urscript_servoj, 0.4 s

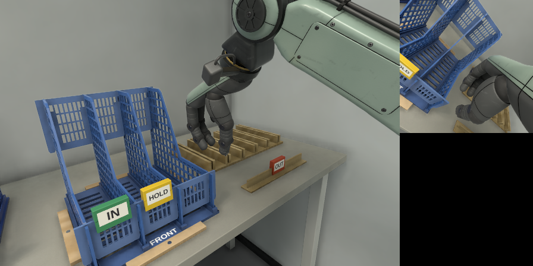R joints -19 -8 131 -17 -85 6, 484 83 156, 5 -18 -98, 100 9 4, 30, tips 19 31 149, 31 80 150, 9 80 150, -13 49 79. Torso joints 675. Camera 134 346 325, 80 -52 -31, -56 -83 -5
servoj([-0.3358, -0.1461, 2.2787, -0.3024, -1.4901, 0.1085])
rq_move(188)
set_thumb([0.019, 0.031, 0.149])
set_index([0.031, 0.080, 0.150])
set_middle([0.009, 0.080, 0.150])
set_ring([-0.013, 0.049, 0.079])
set_torso([0.675])

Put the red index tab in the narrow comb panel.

servoj([-0.0091, -0.1868, 2.2823, -0.1112, -1.3921, -0.1680])
set_index([0.031, 0.081, 0.149])
set_middle([0.009, 0.080, 0.149])
